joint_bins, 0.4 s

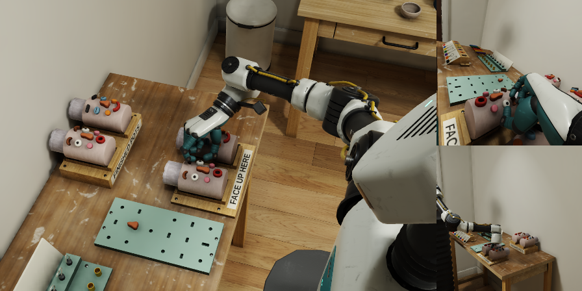R joints 4 56 64 122 -77 -72, 371 -437 87, 3 53 -85, 71 59 39, 11, tips 18 28 107, 18 65 107, 7 44 72, -10 41 61, -22 41 56. Torso joints 446. Base. Camera 140 286 1107, 15 -60 -78, -97 -25 1

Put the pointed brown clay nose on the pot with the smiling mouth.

133 132 156 113 125 140 29 128 128 128 128 128 128 128 128 129 128 128 130 128 128 129 128 128 128 128
